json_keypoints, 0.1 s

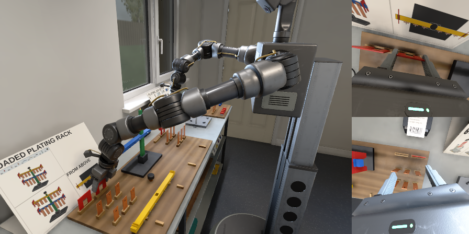R 617 -179 227, 30 6 -95, 28 -96 2, 76. L 715 420 68, 38 -3 -92, -8 -100 0, 63. Base. Camera 195 1021 654, 28 -89 -36, -95 -30 1
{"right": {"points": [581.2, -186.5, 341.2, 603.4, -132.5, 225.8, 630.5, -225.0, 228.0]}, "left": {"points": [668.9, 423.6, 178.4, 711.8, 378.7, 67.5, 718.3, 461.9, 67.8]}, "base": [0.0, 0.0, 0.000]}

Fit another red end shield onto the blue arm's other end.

{"right": {"points": [581.0, -186.5, 341.3, 603.3, -132.5, 225.9, 630.3, -225.0, 228.1]}, "left": {"points": [668.1, 423.3, 178.0, 711.5, 383.5, 67.2, 717.2, 456.8, 67.5]}}
